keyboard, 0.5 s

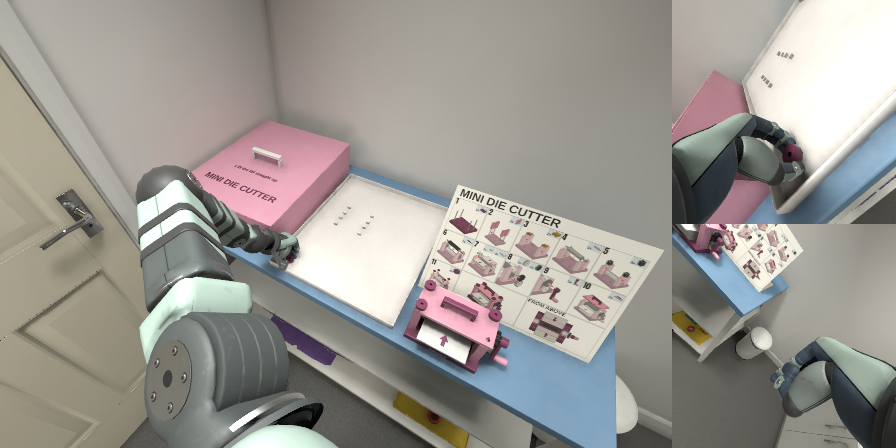R 516 513 -217, 0 100 -1, 55 1 83, 0, tips 18 37 68, 15 38 104, 5 37 62, -9 34 56. L -139 740 577, 0 100 1, -53 1 -85, 19, tips 13 -20 105, 20 -53 105, 5 -52 105, -9 -34 51. Base. Head 54 46. Camera 757, 0 72 70, 100 0 0

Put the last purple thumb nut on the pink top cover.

R> w1 L> d4 r32 s6 x15 thumb 0 2 0 middle 0 -1 0 ring 0 -2 -3
